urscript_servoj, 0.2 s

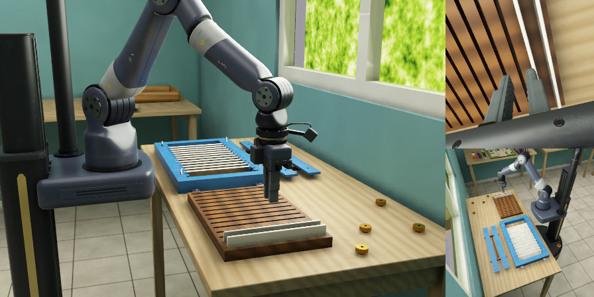R joints 50 46 78 0 56 -50, 383 -386 91, 0 0 -100, -1 -100 0, 18. Torso joints 524. Base. Camera 5 -1312 448, 27 93 -24, 96 -28 0
servoj([0.8748, 0.8024, 1.3664, 0.0019, 0.9697, -0.8706])
rq_move(213)
set_torso([0.524])
set_base([0.000, 0.000, 0.0000])

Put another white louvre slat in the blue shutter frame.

servoj([0.8910, 0.8703, 1.3342, 0.0022, 0.9350, -0.8865])
rq_move(212)
set_base([0.000, 0.000, -0.0005])
